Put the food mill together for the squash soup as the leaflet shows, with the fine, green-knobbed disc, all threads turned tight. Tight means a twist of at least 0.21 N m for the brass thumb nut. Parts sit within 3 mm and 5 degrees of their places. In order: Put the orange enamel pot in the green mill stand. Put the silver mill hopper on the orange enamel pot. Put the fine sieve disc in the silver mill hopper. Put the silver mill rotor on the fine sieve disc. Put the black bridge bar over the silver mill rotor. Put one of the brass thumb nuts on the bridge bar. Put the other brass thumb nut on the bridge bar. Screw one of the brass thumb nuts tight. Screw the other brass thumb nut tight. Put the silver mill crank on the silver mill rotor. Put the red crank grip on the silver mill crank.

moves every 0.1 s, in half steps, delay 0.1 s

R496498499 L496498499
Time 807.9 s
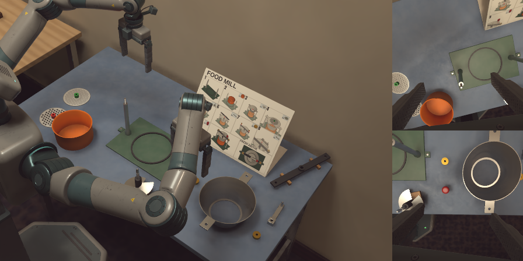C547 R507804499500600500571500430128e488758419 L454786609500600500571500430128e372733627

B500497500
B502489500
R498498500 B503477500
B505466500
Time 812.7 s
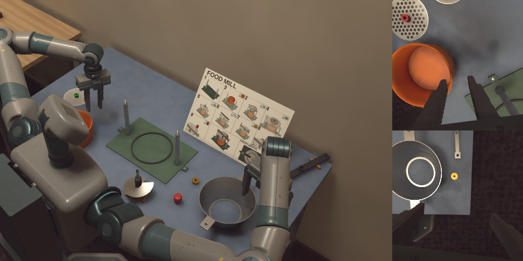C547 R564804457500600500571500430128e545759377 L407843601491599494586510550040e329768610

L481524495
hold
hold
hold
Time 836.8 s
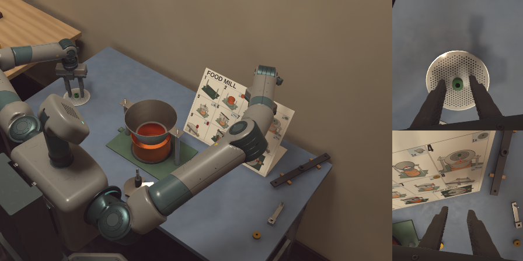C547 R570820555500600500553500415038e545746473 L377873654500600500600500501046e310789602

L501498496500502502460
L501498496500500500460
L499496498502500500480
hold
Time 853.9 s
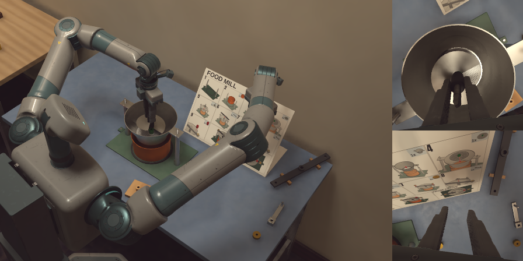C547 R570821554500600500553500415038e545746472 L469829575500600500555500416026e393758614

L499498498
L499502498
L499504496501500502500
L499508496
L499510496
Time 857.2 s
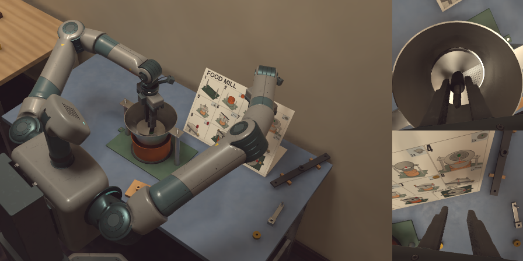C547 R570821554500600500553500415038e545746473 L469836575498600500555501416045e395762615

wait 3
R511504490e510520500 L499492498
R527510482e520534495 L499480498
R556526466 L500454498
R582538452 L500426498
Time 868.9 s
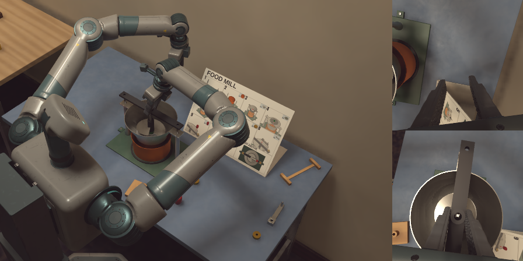C547 R468818576473594520560500580028e536753493 L495821628500600500529500596045e412752606

R500512498
R500512498
R501512496
R499512496
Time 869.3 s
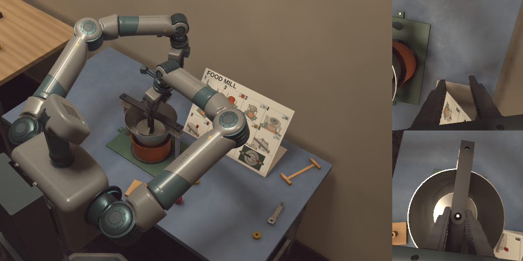C547 R468821576473594520560500580028e536754493 L495821628500600500529500596045e412752606

R499512496
R499514498
R499514498
R499514498
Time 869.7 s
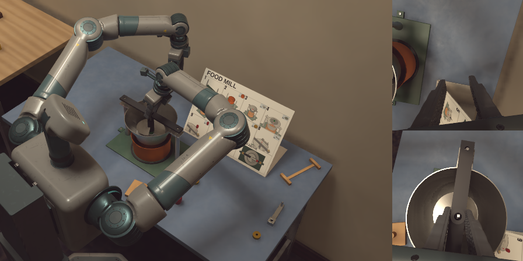C547 R468823576472594520560500580028e537756493 L495821628500600500529500596045e412752606

R500498498
hold
R500498498
hold
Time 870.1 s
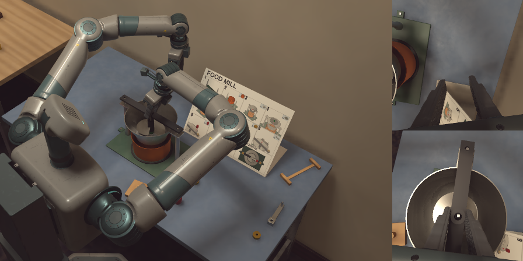C547 R468823576472594520560500580028e537756493 L495821628500600500529500596045e412752606

R499498496
hold
R499496496
R499488498
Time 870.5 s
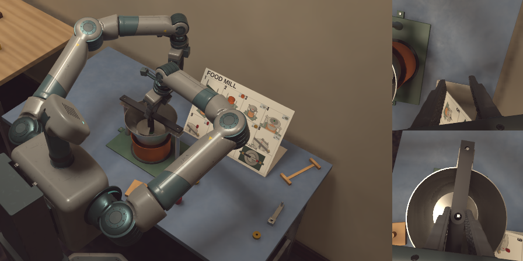C547 R468823576473594520560500580028e537756493 L495821628500600500529500596045e412752606

R499480498
R499480498
hold
R501494496
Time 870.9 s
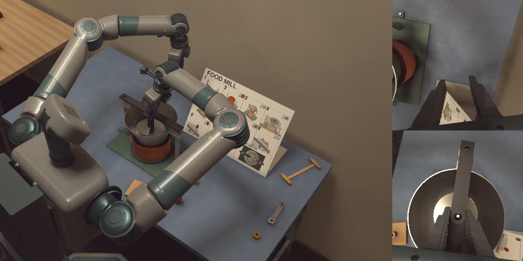C547 R468821576473594520560500580028e536755493 L495821628500600500529500596045e412752606

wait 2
R500500498
R500502498
R500506498
R499510498
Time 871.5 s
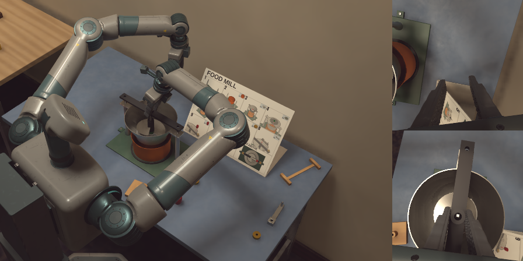C547 R468821576473594520560500580028e537755493 L495821628500600500529500596045e412752606

R499512498
R499514498
R500512498
R500512498
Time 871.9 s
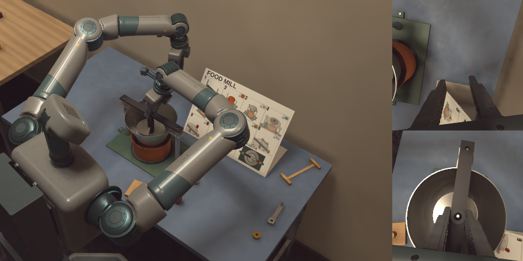C547 R468823576473594520560500580028e537756493 L495821628500600500529500596045e412752606

R499498498
R500498498
hold
R500498498500500500500
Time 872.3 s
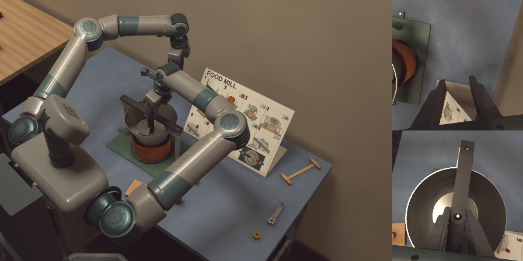C547 R468823576472594520560500580028e537757494 L495821628500600500529500596045e412752606

R499498496
hold
hold
R500488498
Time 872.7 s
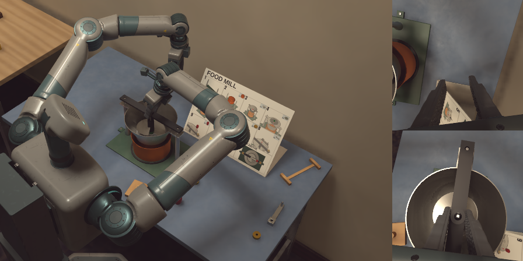C547 R468823576472594520560500580028e537757493 L495821628500600500529500596045e412752606

R500480498
R500478498
R499486496
hold
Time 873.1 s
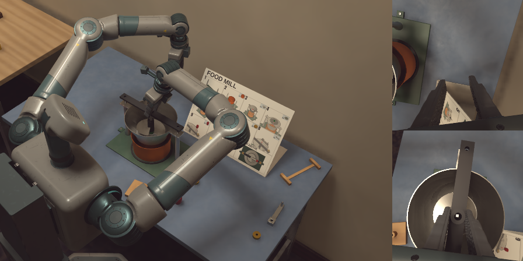C547 R468821576472594520560500580028e537756493 L495821628500600500529500596045e412752606

hold
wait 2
R499500498
R499504498
R497506497
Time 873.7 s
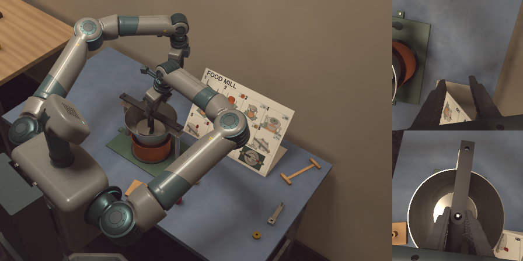C547 R468821576472594520560500580028e537756493 L495821628500600500529500596045e412752606

R499508498
hold
hold
R499500496
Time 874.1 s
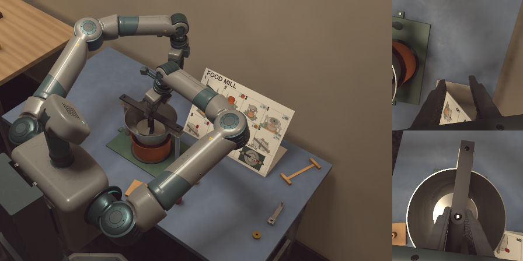C547 R468822576472594520560500580028e537757493 L495821628500600500529500596045e412752606

hold
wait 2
R500498498
R500502498
R499506498
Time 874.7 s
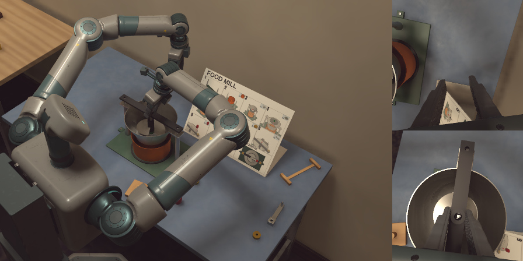C547 R468822576472594520560500580028e537757493 L495821628500600500529500596045e412752606

R499508498
R499510498
R499512498
R499512498
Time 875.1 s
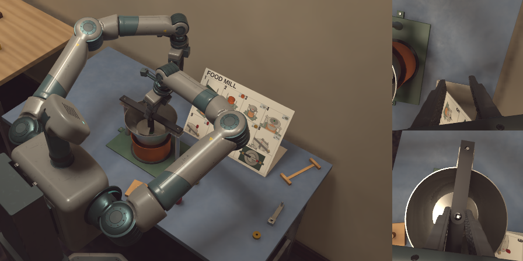C547 R468824576472594520560500580028e537758494 L495821628500600500529500596045e412752606

R499512496
R501512496
R501512496
R500510498
